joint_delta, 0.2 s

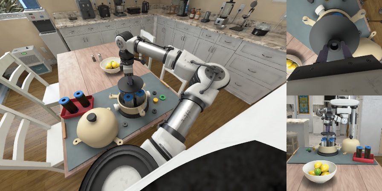R joints 76 106 -80 105 108 -95 -38, 684 -172 268, 1 -1 -100, -93 36 -1, 41. Torso joints 624. Base. Head -27 49. Camera 240 -35 652, 58 -30 -75, -45 -89 0

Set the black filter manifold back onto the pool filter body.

R500490478511485520503490 T499 E500500
